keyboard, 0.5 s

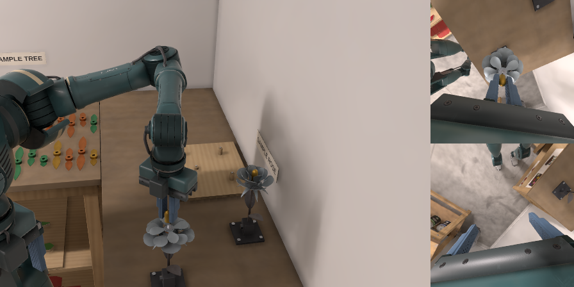R -265 558 432, 0 100 0, 47 0 88, 110. L -57 667 726, 1 100 -1, 89 -1 -46, 15. Base. Camera 1800, 4 55 83, 100 -6 0

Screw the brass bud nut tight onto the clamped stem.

L> d1 f12 w3 x7
